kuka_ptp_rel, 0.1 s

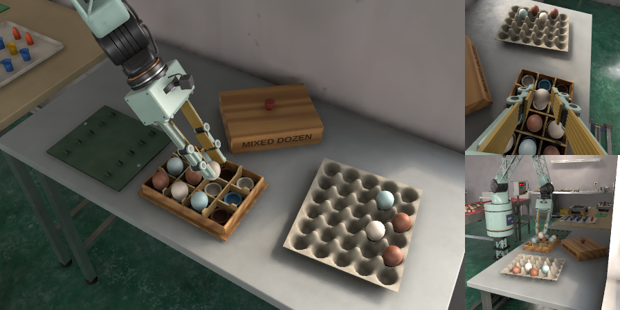R joints 25 47 112 -87 28 -41, 707 -487 110, 8 -55 -83, -99 -14 0, 39. Torso joints 230. Base. Camera 128 -903 876, 59 36 -72, 53 -85 1

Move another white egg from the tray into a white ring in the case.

PTP_REL {A1 -0.01, A2 1.02, A3 -0.04, A4 -1.80, A5 0.00, A6 2.05}
GRIP(34.4)
